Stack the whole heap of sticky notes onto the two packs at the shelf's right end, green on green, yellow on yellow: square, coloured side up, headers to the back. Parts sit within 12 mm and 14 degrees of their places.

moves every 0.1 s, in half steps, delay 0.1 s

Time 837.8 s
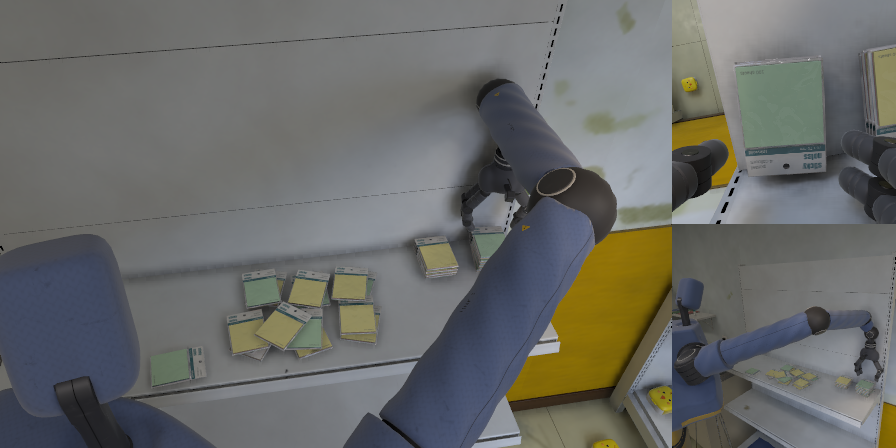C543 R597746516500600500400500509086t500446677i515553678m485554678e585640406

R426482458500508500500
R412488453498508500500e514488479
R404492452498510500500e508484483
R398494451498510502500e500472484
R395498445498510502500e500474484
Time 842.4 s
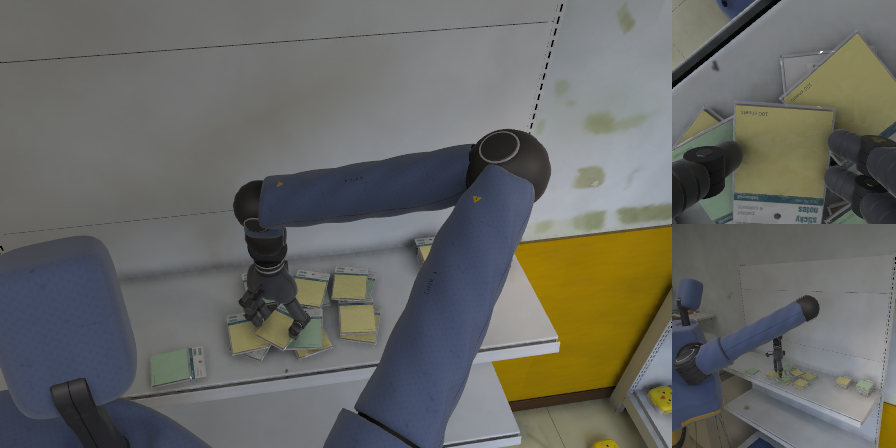C543 R470761452501600500415501552060t500459676i515542678m485542678e563632418

Rt500503500i500496500m500497500
Rt500511500i500500501m500488500
R498498498i500501500
Rt500501500i500496500m500498500
Rt500504499i500493499m500497499
R496500500t500505498i500493499
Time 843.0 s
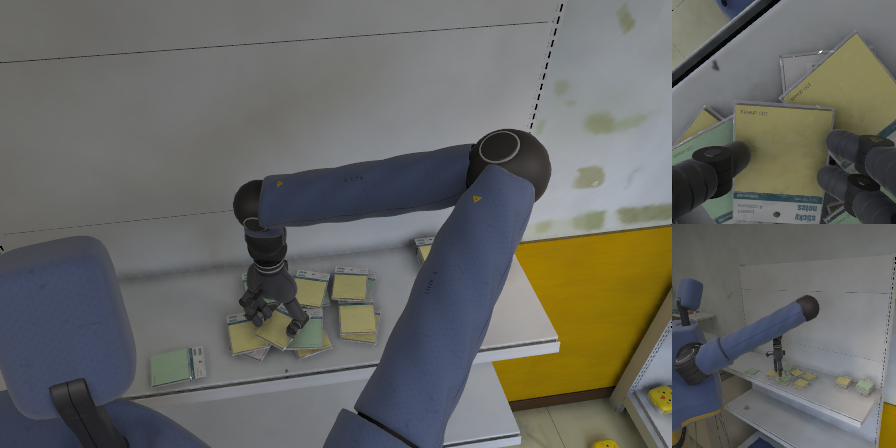C543 R470760452501600500415501552053t500463677i515541678m485537678e563632418

Ri500494499m500496499
R496496498t500507498m500495499
R496494498i500494499
R496490498t500508498m500494499
R496484498t500509498i500493499
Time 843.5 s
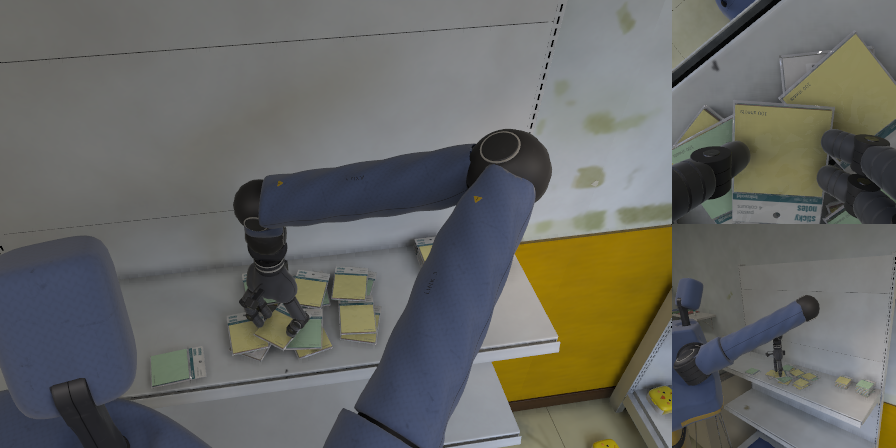C543 R470760452501600500415501552052t500463676i515537678m485537678e563632418

R498476498
R502470500
R517472512498496500500
R538476524498490500500
R559482534500486500500e539490470
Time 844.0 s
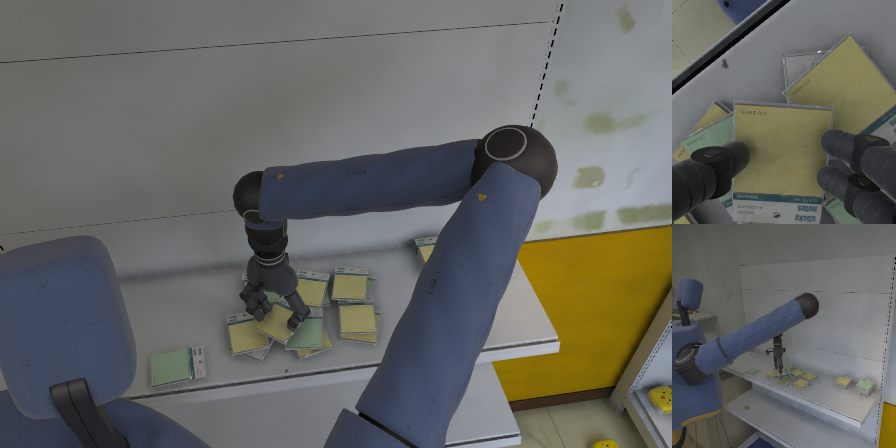C543 R471754453501600500414501551052t500463676i515537678m485537678e564629415

R572486540500484500500e544490466
R582488547500482500500e544494466
R589490551500480500500e544498466
R595492556502478500500e541502468
R599494556502478498500e539504470
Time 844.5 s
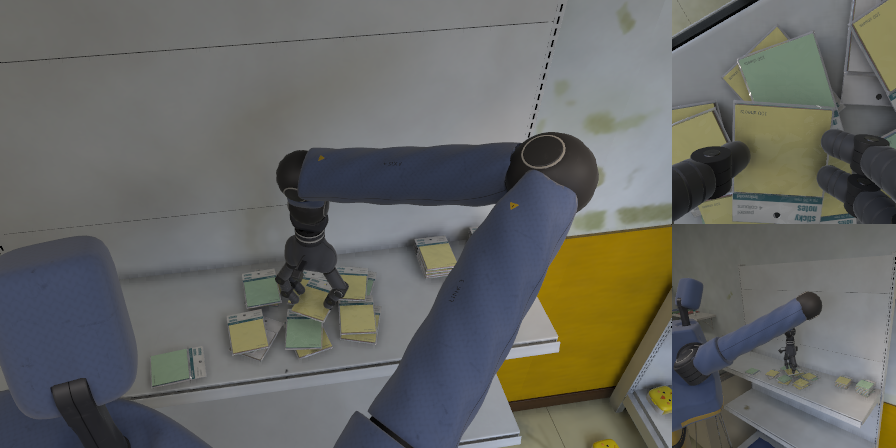C543 R492751464500600499407500537052t500463676i515537678m485537678e575627406

R603496557502478498500e535504473
R605498559502478498500e531504477
R604498561502478498500e524508484
R604500561500478498500e517508488
R605500559500478498500e511506493
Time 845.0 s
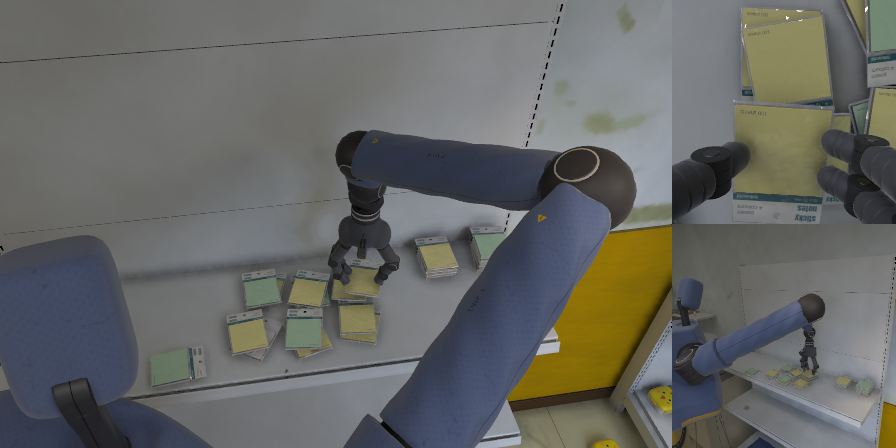C543 R520751480500600500401500517052t500463676i515537678m485537678e584627399

R601500559502478498500e508506497
R597500556502480498500e504508502
R593502552502480498500e499512508
R583502549502482498500e495512512
R576502544502482498500e501526514
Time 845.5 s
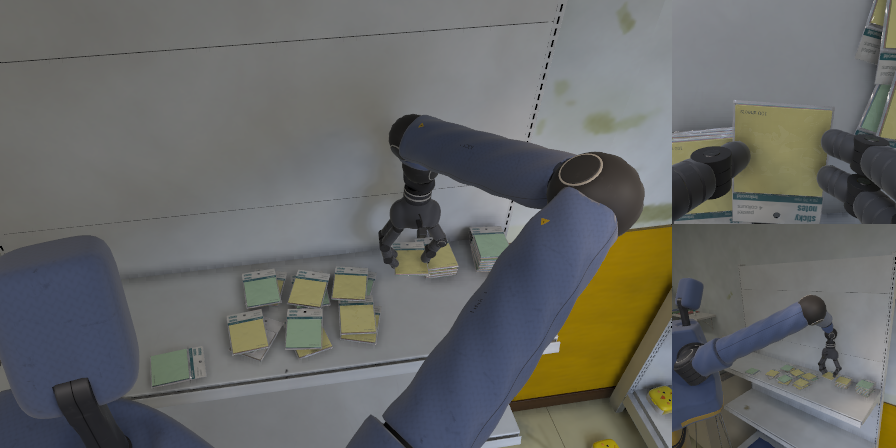C543 R548752495499600499400499497052t500463676i515537678m485537678e586629398

R563502537502484498500e509540515
R549504527502488498500e504534517
R525506515e499520514
R504508504
R494508497
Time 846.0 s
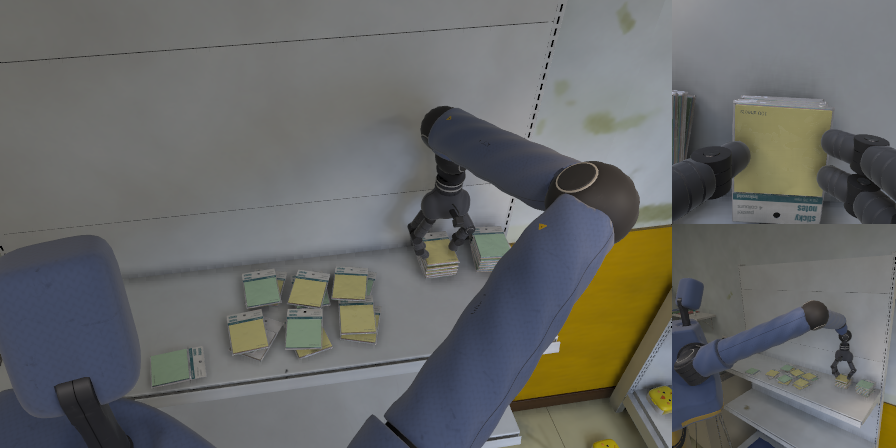C543 R565754504499600500401499485052t500463676i515537678m485537678e587634400

R494506497
hold
hold
hold
R498496498t500505499i500496499m500496499
R498492498t500499500i500501500m500501500
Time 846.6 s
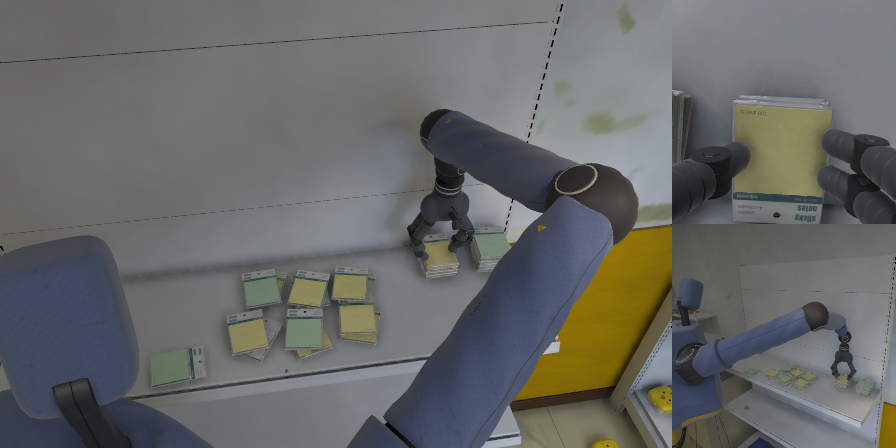C543 R564756504500600500401500485052t500463676i515537678m485537678e587635401

R496488498t500494500i500504500m500504500
R496480498t500493500i500505500m500505500
R496474498
R496468500t500498500
R492464497
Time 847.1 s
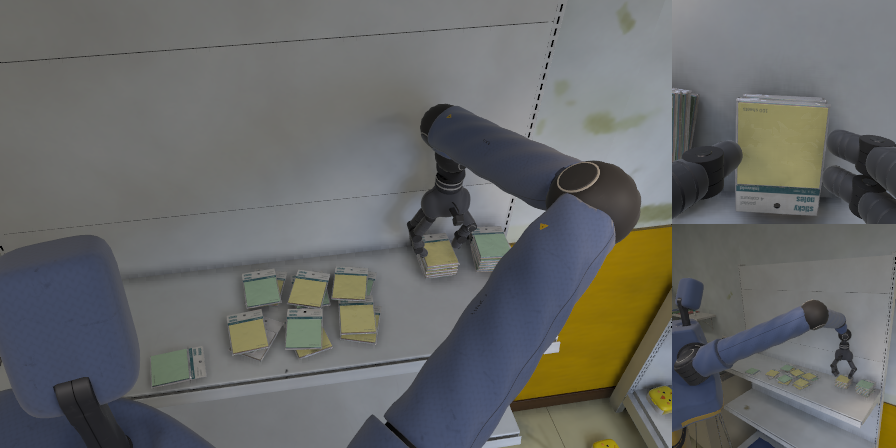C543 R564752504500600500401500485063t500456676i515542678m485542678e587633400

R477470492500502500500
R457482484500504500500
R438494476498508498500
R427502470498510498500e491502509
R417510467500510500500e493504509
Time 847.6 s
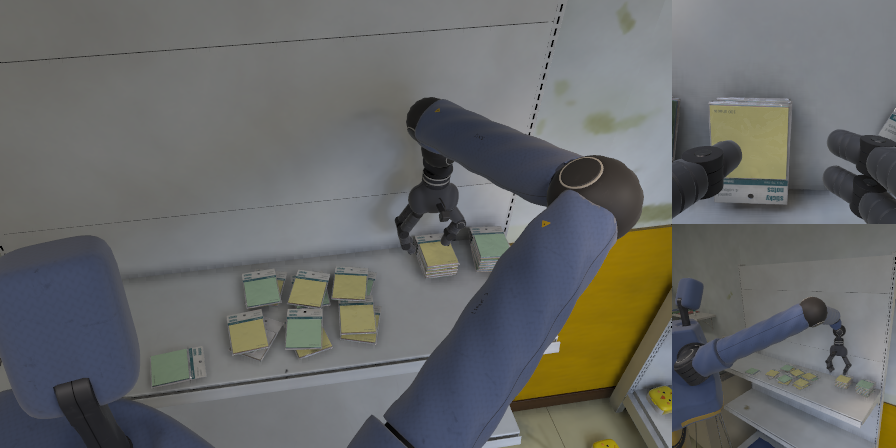C543 R555747500501600500401501489063t500456676i515542678m485542678e586630399

R411514465500510500500
R407520462500512500500
R407524464500512500500
R407524464500510500500
R409522465498510502500e481514524
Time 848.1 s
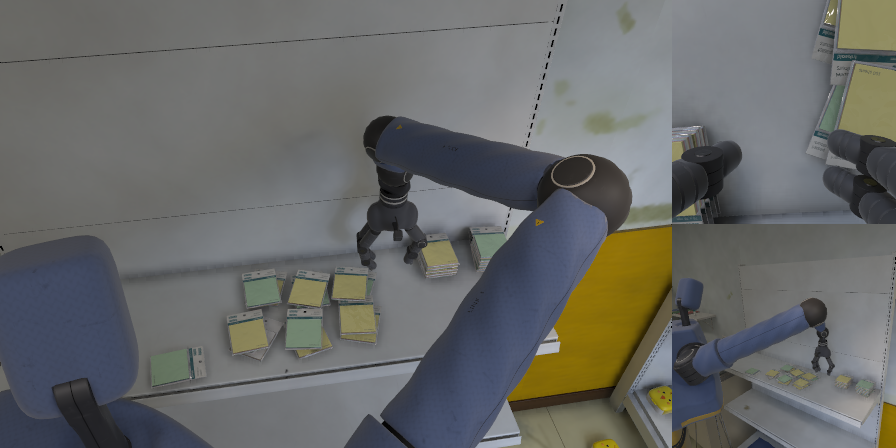C543 R531753492502600501400502499063t500456676i515542678m485542678e585632402

R415522467498510502500
R423520470500510500500
R434518473500508500500
R448514479500508500500
R469514487
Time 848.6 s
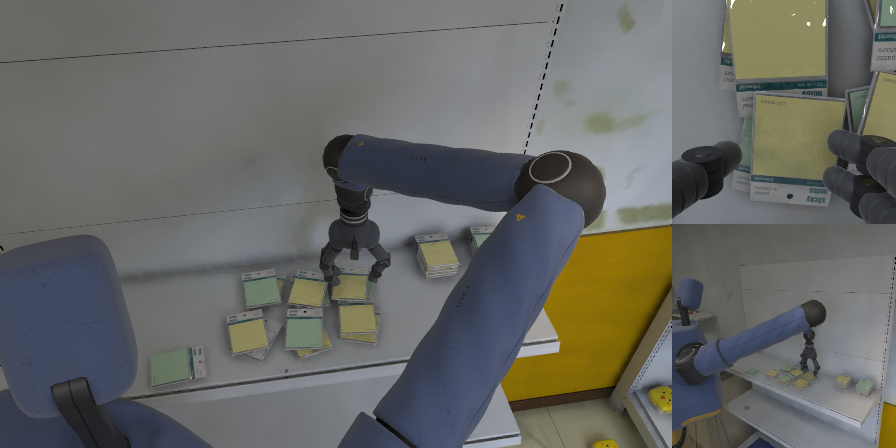C543 R512759484502600500400502508063t500456676i515542678m485542678e579635408

R488516495
R498516498
R498512498
hold
hold
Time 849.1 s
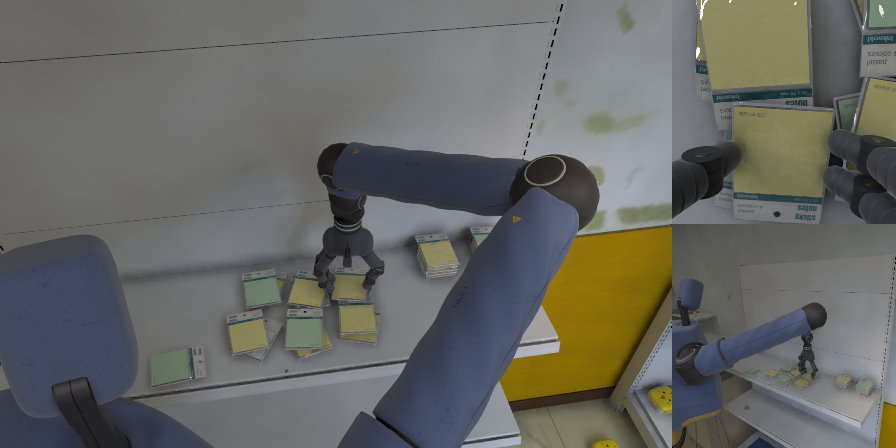C543 R510763483502600500400502510063t500456676i515542678m485542678e578638410

hold
Rt500501501i500500501
Rt500503500m500497500
Rt500511500m500488500
Rt500512500
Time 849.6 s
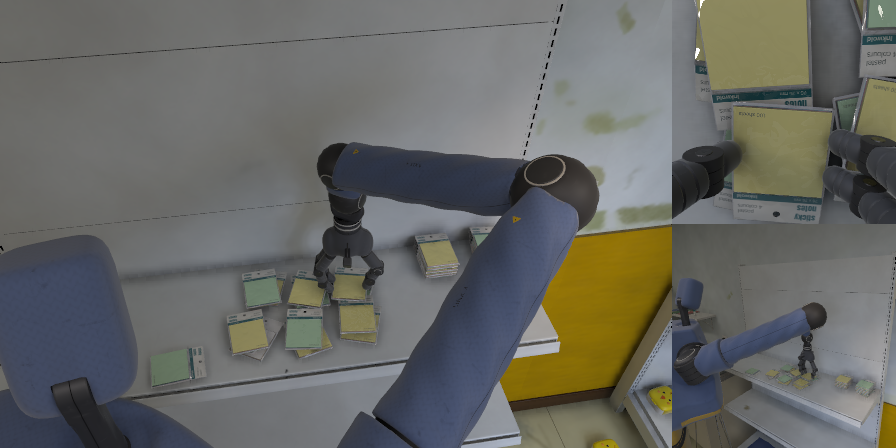C543 R509763483502600500400502509062t500457677i515543678m485541678e578638410

Rt500507500i500499500m500499500
Rt500502499i500495499m500499499
R496500500t500505498i500493499m500496499
R496498500
R496496500t500506498i500494499m500495499
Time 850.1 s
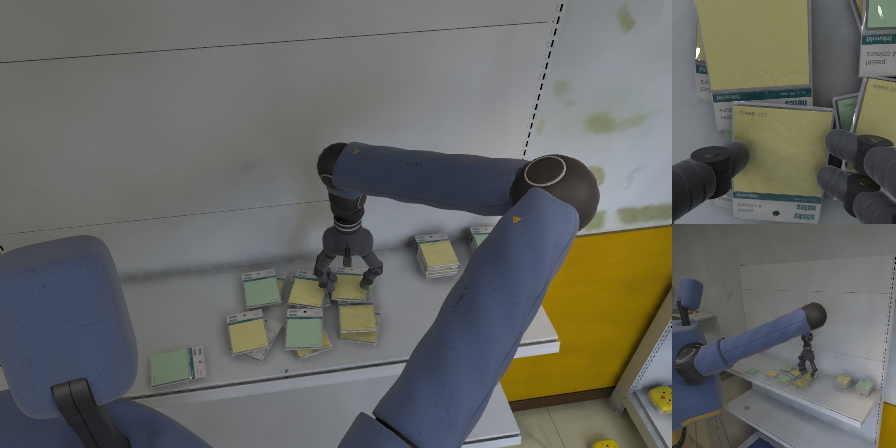C543 R509762483502600500400502510053t500462676i515540678m485537678e578638410

R498494498t500507498i500495499m500494499
R498490498e498494498
R496484498t500509498i500495499m500493498
R494476499
R498470500
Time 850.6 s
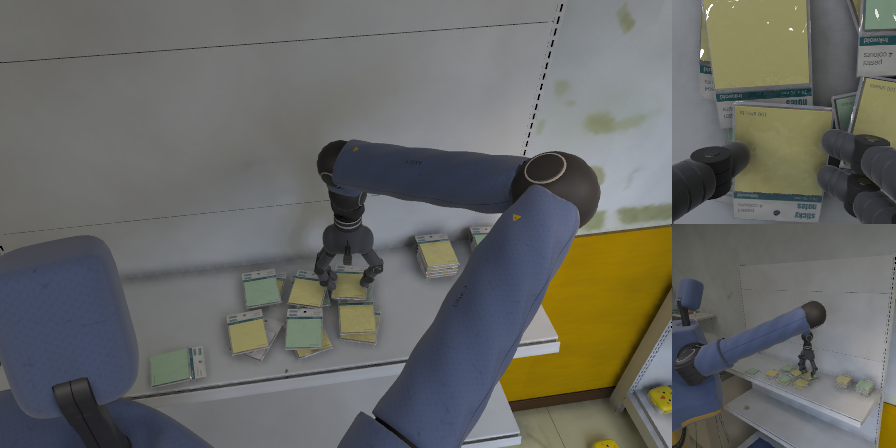C543 R509760483502600500400502509052t500463676i515538678m485537678e578636409

R519470506500496500500
R545470517500494500500
R568474525500492502500
R583476533500488502500e520490478
R591480535500486500500
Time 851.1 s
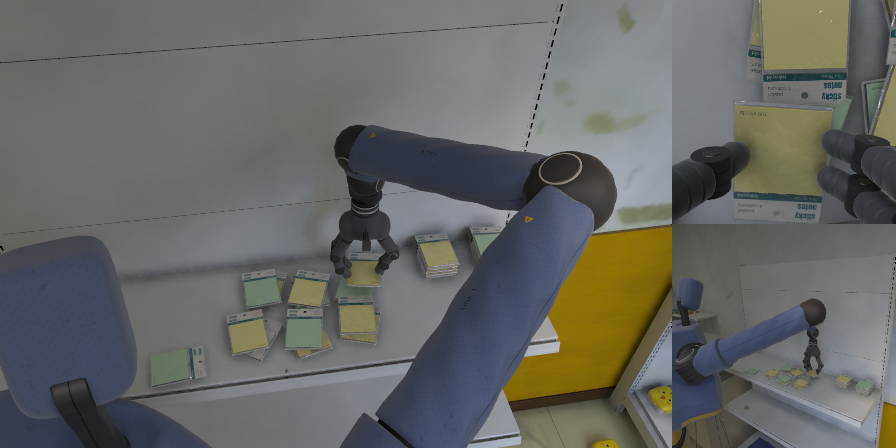C543 R521754487501600500400501504052t500463676i515538678m485537678e582633405

R597480538500488498500
R599486538500488500500
R601490539502486500500
R597494536502486498500e506504497
R589496535500488498500e498504504
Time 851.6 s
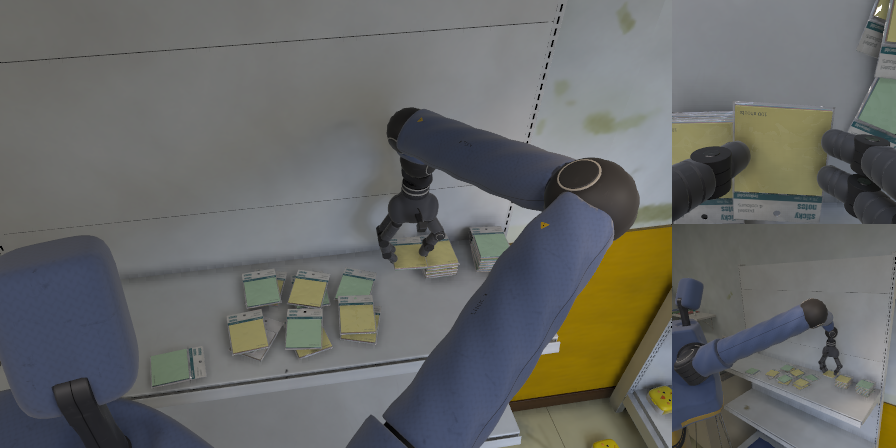C543 R548751498499600500400499491052t500463676i515538678m485537678e587632400

R573498530500490498500e497508508
R560502524502492498500e499512508
R535506514
R510508503
R496508498500500498500
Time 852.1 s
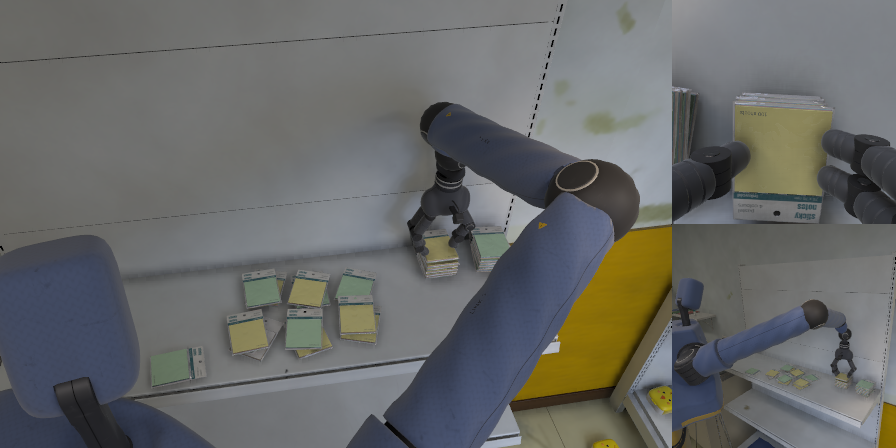C543 R564752504499600500401499484052t500463676i515538678m485537678e587633400

R494506497
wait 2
Rm500492499
R498496498t500506499i500497500m500495500
R496492498t500499500i500501500m500501500
R496488498t500494500i500504500m500504500
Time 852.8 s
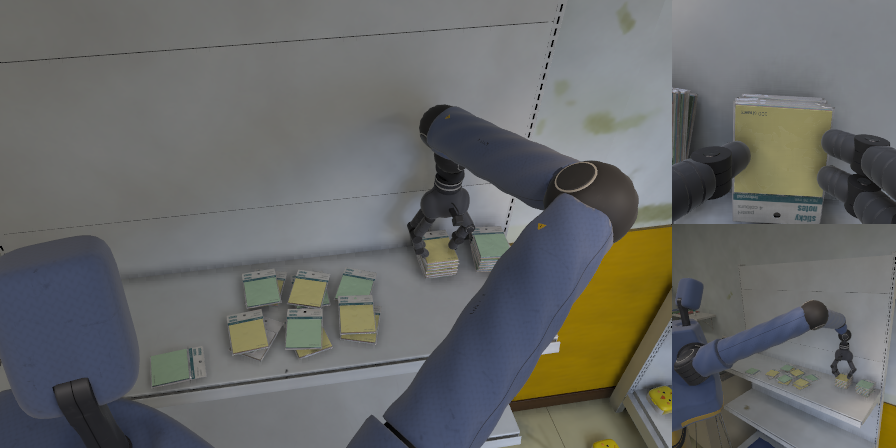C543 R564753504500600500401500484052t500463676i515538678m485538678e587634400

R496480498t500493500i500505500m500505500
R496474498i500503500m500504500
R496466498
R494464497
R475468487
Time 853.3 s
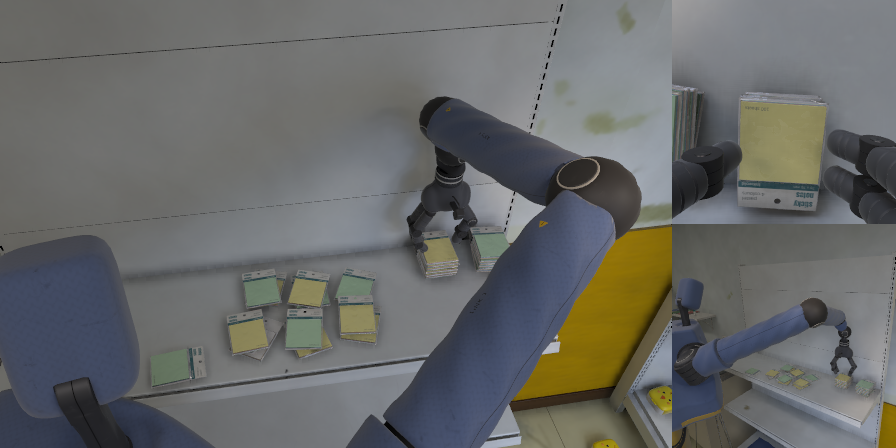C543 R564747504500600500401500484063t500456676i515542678m485542678e587631399

R452478477500498500500
R433484467e496488496
R420492458500498500500e496490498
R406498452e498496500
R399504449500498500500e495500506
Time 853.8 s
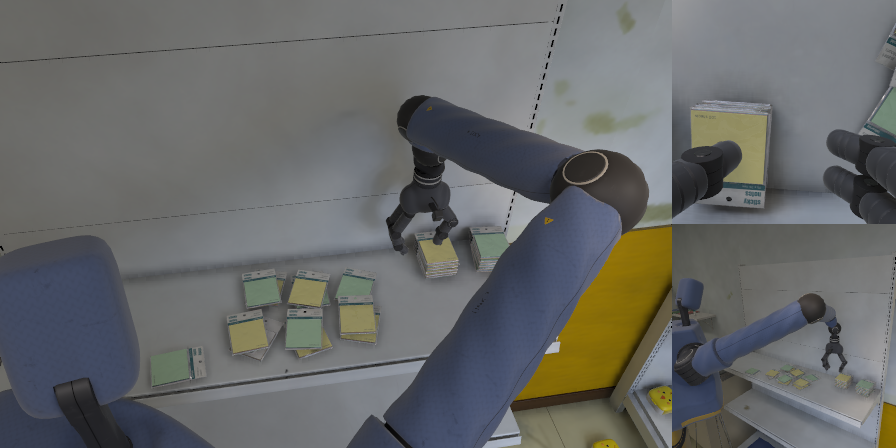C543 R549743496500600500401501483063t500456676i515542678m485542678e586626397

R393508445498496500500e491502509
R389512442e488506515
R387516442498498502500e486508519
R383516442500498502500e480506522
R382518440500496502500
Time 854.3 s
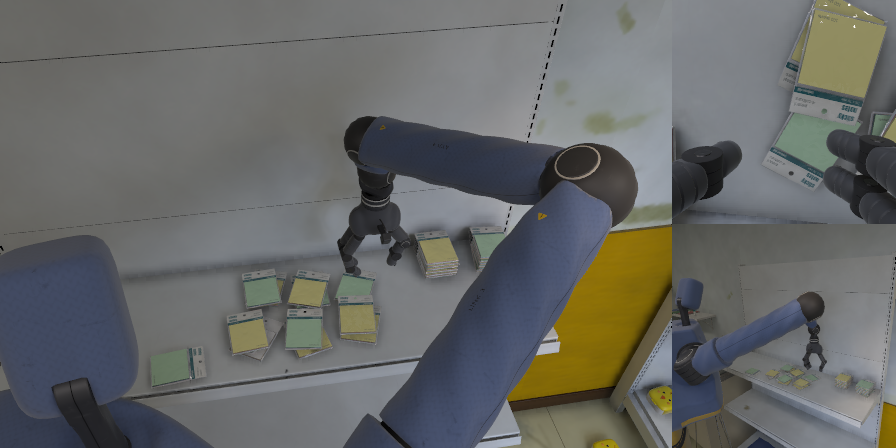C543 R520747482501600500402501481063t500456676i515542678m485542678e583625399

R380520437
R382522440498496502500
R384522440e454510541
R385520442e450508541
R387520442500498500500e447512543
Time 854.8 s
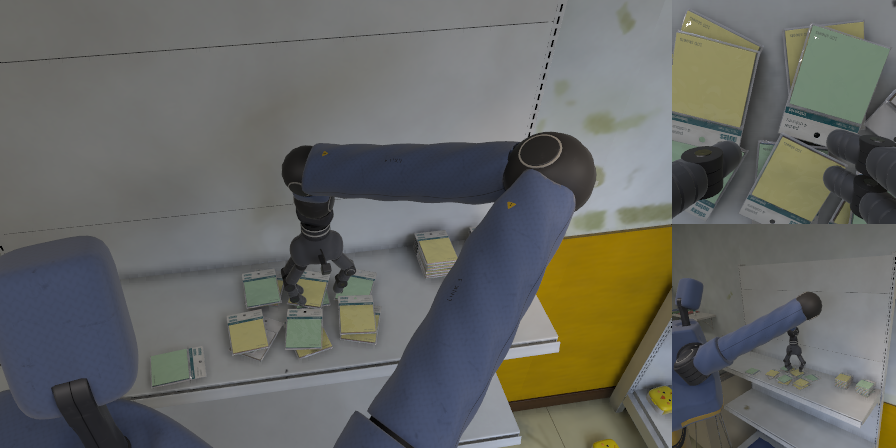C543 R489753467501600500402501478063t500456676i515542678m485542678e573627408

R391518445500496502500e445516543
R397518447e444514540
R405516450498498502500
R414516455498498500500
R427512464500498500500
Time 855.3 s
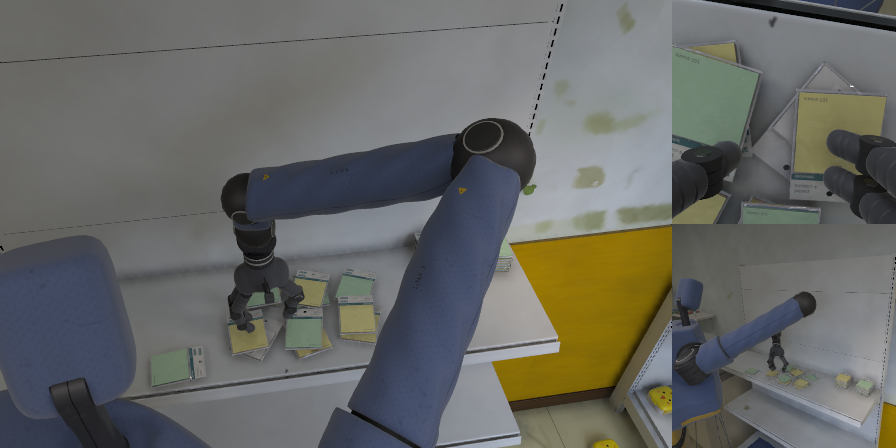C543 R462758453501600500403501476063t500456676i515542678m485542678e557629419

R443510472500498502500
R468512481500498502500
R489514493
R498514498
R498512500
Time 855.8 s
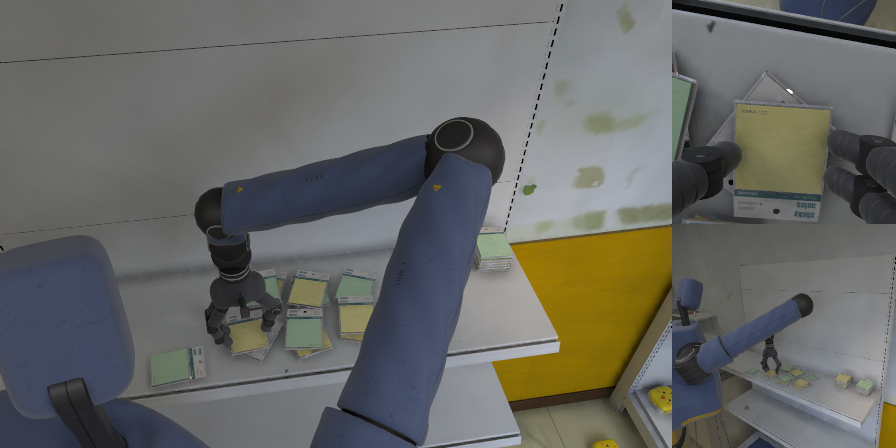C543 R453762449501600500403501475063t500456676i515542678m485542678e548632425

hold
hold
R496500498t500500501i500501501
Rt500501501
Rt500504500m500496500
Rt500512500m500488500
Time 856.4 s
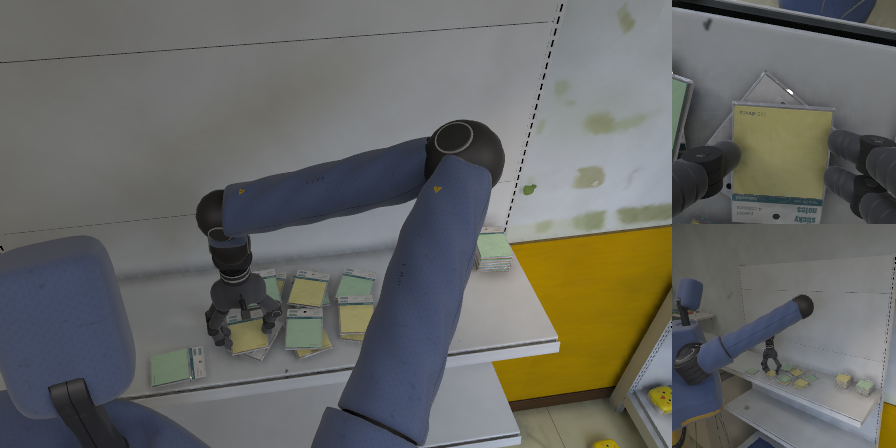C543 R453763449501600500403501475064t500456677i515542678m485542678e548633426

Rt500512500m500500501
Rt500508500i500499500m500499500
Rt500503499i500494499m500495499
Rt500504498i500492499m500492499
Rt500505498i500492499m500492499
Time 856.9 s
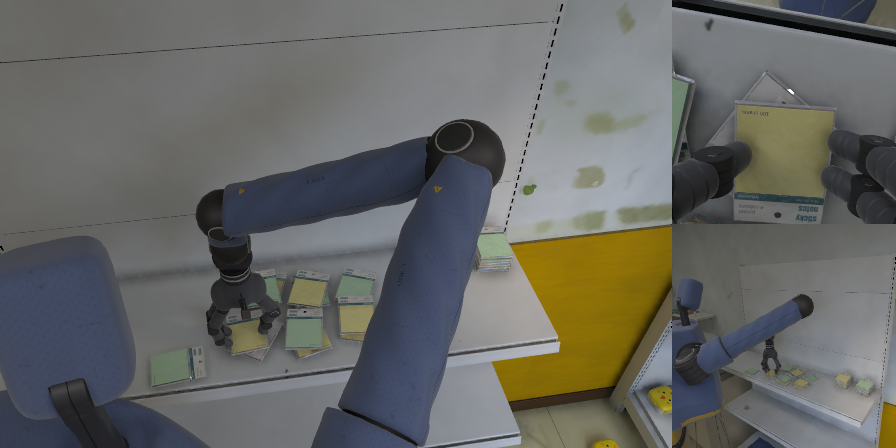C543 R453763449501600500403501475054t500464677i515542678m485540678e548633426

Rt500506498i500493499m500493499
Rt500508498m500493499
Ri500494499m500492499
R498500500t500509498i500493499
R498498500
R498496498
R498490498
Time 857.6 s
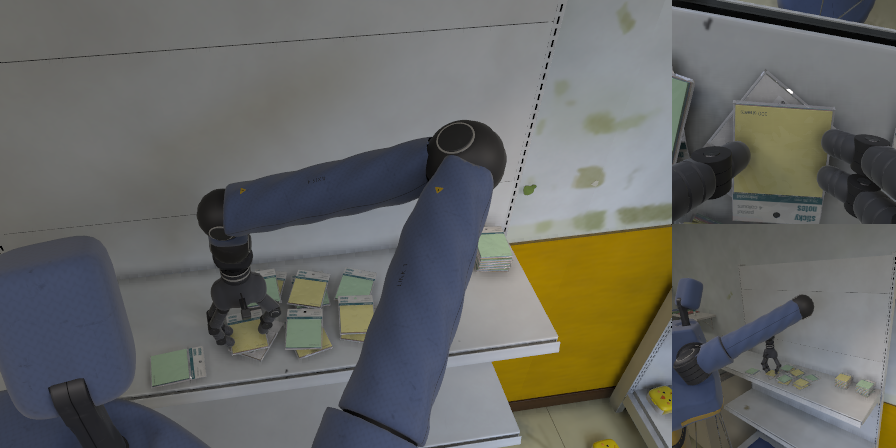C543 R453763449500600500403500475052t500463676i515538678m485537678e549633425

R496484498
R496476498e501482492
R500472500
R519470510
R540472522
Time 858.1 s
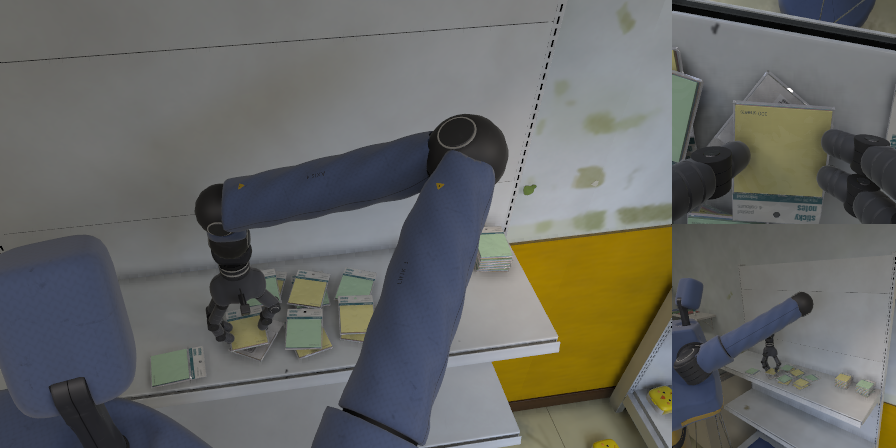C543 R453759449500600500403501475052t500463676i515537678m485537678e549630424

R561476532500502500500
R575480538
R586482543500502500500e560494462
R594482548500504500500e558492460
R599484550500504498500
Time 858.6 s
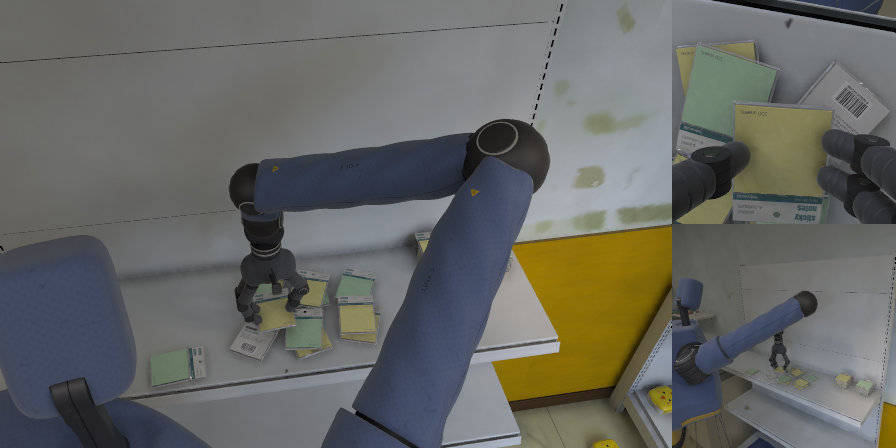C543 R471753457500600500403500476052t500463676i515537678m485537678e562627415

R601486553
R607488555500502498500
R611488558500504498500e548502465
R611488558e541502468
R611490558502502498500e537504472
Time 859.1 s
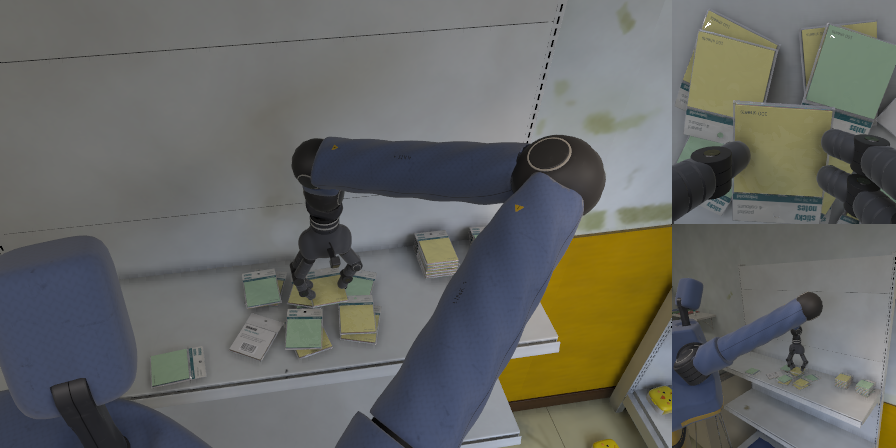C543 R500750472500600499402500479052t500463676i515537678m485537678e577627405

R609490557502502498500e533506477
R609492557502504498500e526508483
R607492555e519510488
R605494555500502498500e513510493
R601494553500502498500e508512499
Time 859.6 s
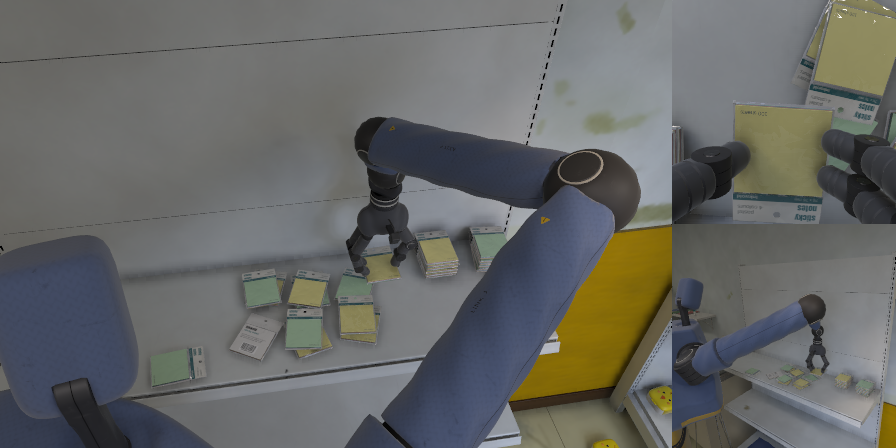C543 R530748487500600500402499481052t500463676i515537678m485537678e585628399

R597496550502504498500e506514503
R588496545e501512506
R580498540
R565500535502502498500
R549504527
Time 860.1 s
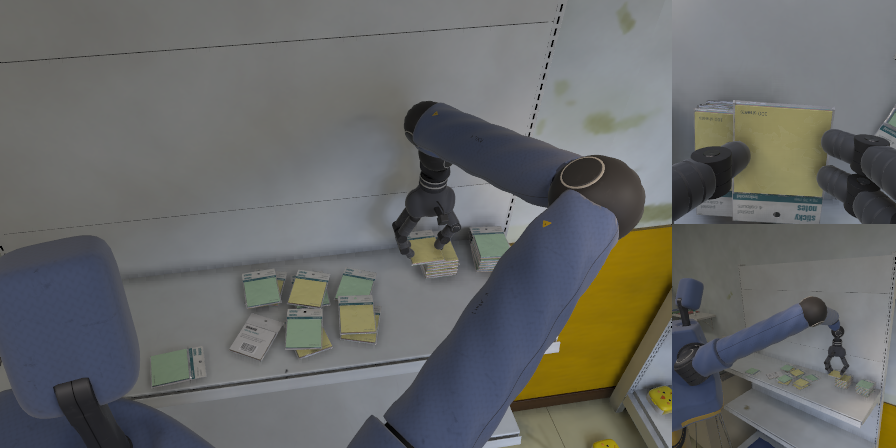C543 R557748500499600500401499483052t500463676i515537678m485537678e587630398

R527506515
R506508503
R496508498
R496504498
hold
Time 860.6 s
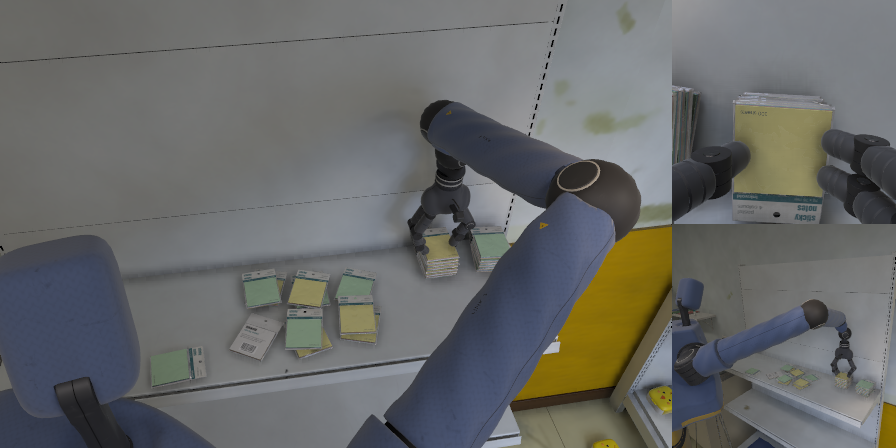C543 R564751504500600500401500484052t500463676i515537678m485537678e587633400

hold
Rt500510498
R496498500t500506499i500496500m500495499
R496494498t500499500i500501500m500501500
R496488498t500494500i500504500m500504500
R496480498t500493500i500505500m500505500
R496474498
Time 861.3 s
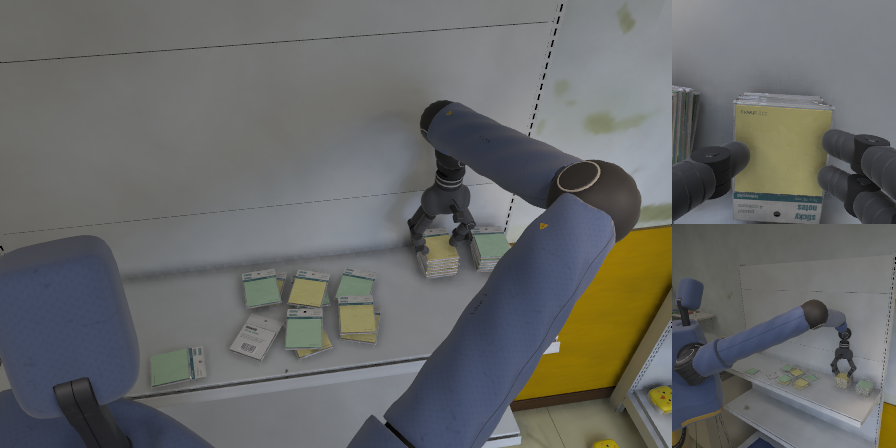C543 R564750504500600500401500484054t500461676i515539678m485538678e587633400

R496466498t500498500
R492464497
R475470485500502500500e492486499
R455482471
R436490457500504500500
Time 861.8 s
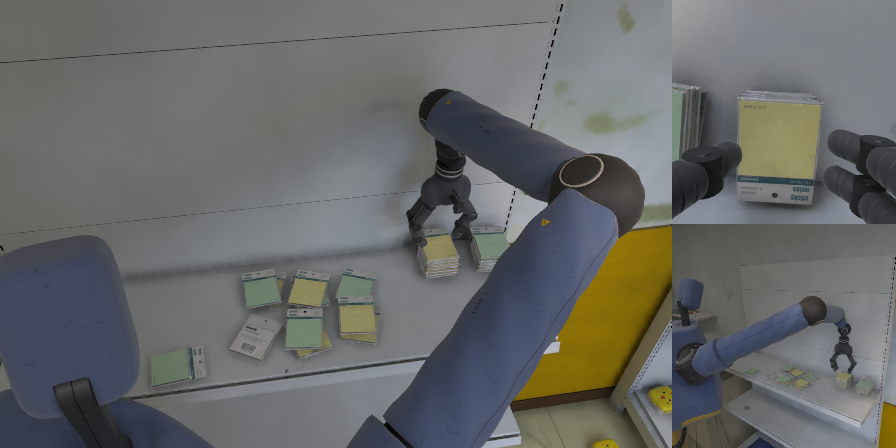C543 R562743503500600500401500485063t500456676i515542678m485542678e586628398

R423500448498504500500
R414508441498504500500e504500496
R406514436500506500500e504502498
R400518433500506500500e504506500
R395520431498506500500e501514508
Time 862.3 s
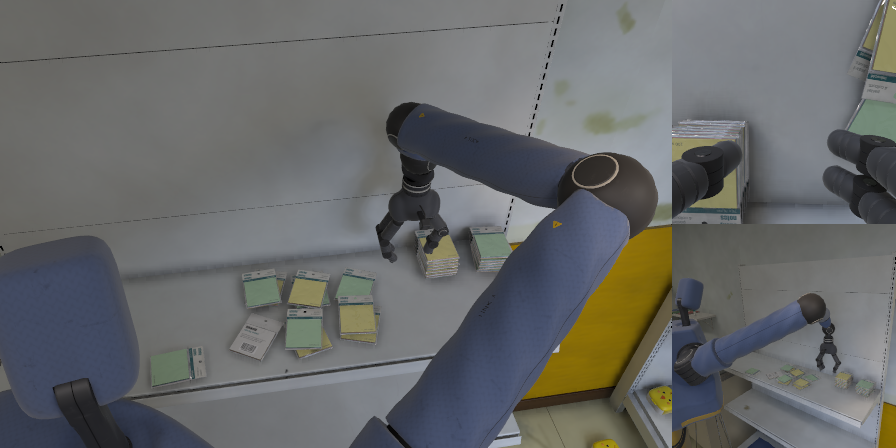C543 R542744490501600500401501489063t500456676i515542678m485542678e588626395

R395524429498506502500e497516514
R393526427498504502500e492514517
R395528429500504502500e486516523
R395528429498506502500e481516528
R399526431498506502500e477518532
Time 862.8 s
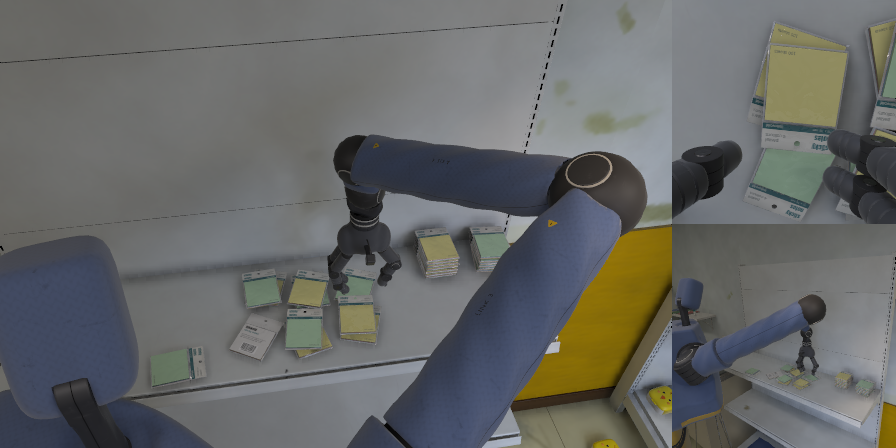C543 R515751471501600501400501494063t500456676i515542678m485542678e586628398

R404526434498504502500e472518533
R410524438500504502500
R419520445500504500500
R432516455500504500500
R446516462498504502500
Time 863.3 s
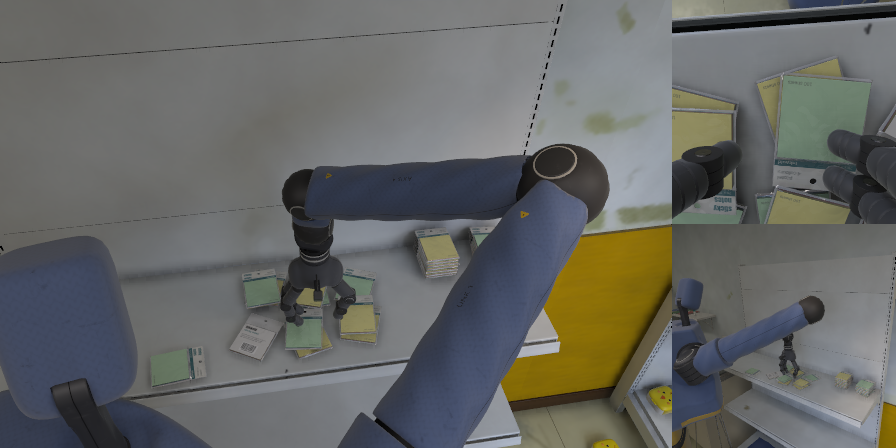C543 R490758455501600501400501498063t500456676i515542678m485542678e577631407

R468516479
R487516493e497510508
R496514498e500508504
R498510498
R498506498
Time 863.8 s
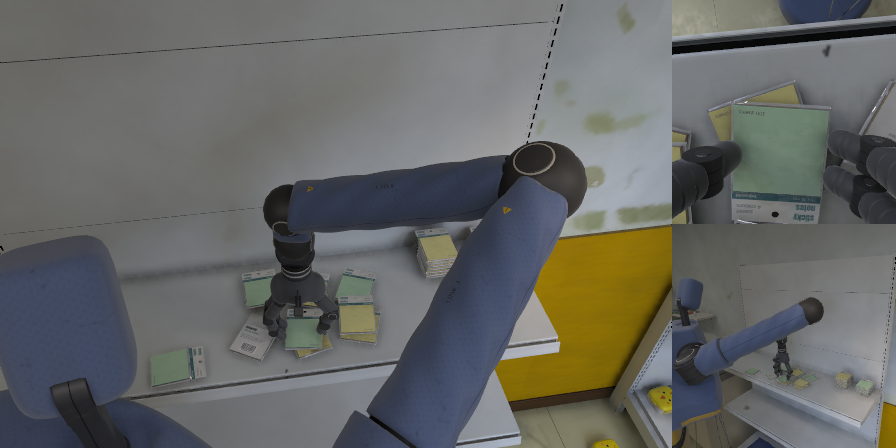C543 R483763450501600500400501500063t500456676i515542678m485542678e573633411

hold
Rt500500501
hold
Rt500504501i500496500m500496500
Rt500512500i500488500m500488500
